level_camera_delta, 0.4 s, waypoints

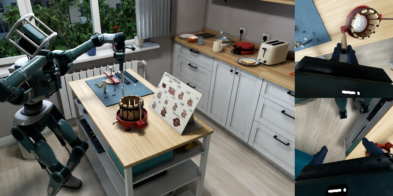R -533 640 1224, -1 100 0, 26 0 97, 110. L -178 634 1536, 0 100 0, 0 0 -100, 20. Base. Camera 1000, 0 49 87, 100 1 0

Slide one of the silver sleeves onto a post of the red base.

L499619500500500500480
